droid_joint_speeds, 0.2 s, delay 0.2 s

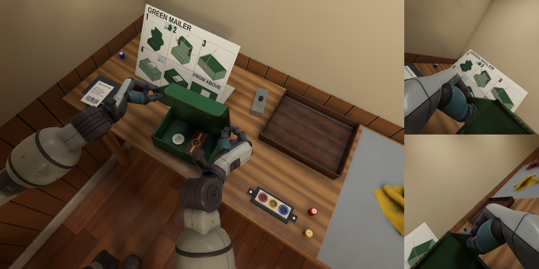R joints 13 23 -28 124 -23 -55 119, 638 -89 176, 70 58 -41, 64 -77 1, 0, tips 22 52 153, 25 69 155, 9 56 79. L joints 6 26 -13 126 -11 -49 111, 630 195 171, 71 -56 -42, -62 -79 0, 0, tips 22 -50 152, 25 -67 155, 9 -56 78. Torso joints 543. Camera 264 -209 832, 42 25 -87, 55 -83 3

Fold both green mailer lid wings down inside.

[-0.06, -0.46, -0.12, -0.02, -0.74, -0.55, 0.20, 1.00, 0.000, 0.000, 0.000, 0.000, 0.000, 0.000, 0.000, 0.000, 0.000, -0.05, -0.66, -0.08, 0.04, -0.97, -0.41, 0.20, 1.00, 0.000, 0.000, 0.000, 0.000, 0.000, 0.000, 0.000, 0.000, 0.000, -0.001]
